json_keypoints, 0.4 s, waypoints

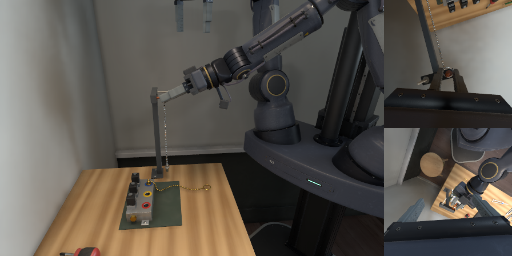R 317 -314 1259, 0 0 -100, 0 100 0, 110. L 440 -286 1079, 76 -51 -41, 64 69 34, 23. Camera 785 255 1277, -58 -70 -41, -77 63 0
{"right": {"points": [316.9, -314.5, 1379.0, 316.7, -379.2, 1258.9, 316.8, -249.2, 1259.2]}, "left": {"points": [348.8, -224.7, 1128.5, 453.6, -270.9, 1086.6, 425.8, -300.5, 1072.0]}}

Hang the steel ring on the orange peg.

{"right": {"points": [316.6, -314.2, 1379.1, 316.4, -379.1, 1259.1, 316.5, -249.1, 1259.2]}, "left": {"points": [349.5, -225.5, 1126.9, 450.9, -275.5, 1083.5, 429.9, -297.9, 1072.4]}}
